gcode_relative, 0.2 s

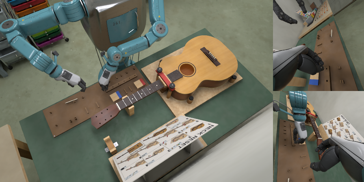R 366 -401 204, 0 0 -100, 77 64 0, 41, tips 15 19 125, 24 74 126, 6 74 125. L 360 -253 58, 0 0 -100, -50 87 0, 0, tips 15 -40 124, 23 -54 125, 6 -55 125. Base. Camera 919 -389 1089, -38 24 -89, 52 85 0

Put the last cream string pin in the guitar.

T2 G91 G1 X0.7 Y5.9 Z2.3 A0.1 B0.2 C0.2 S0.0
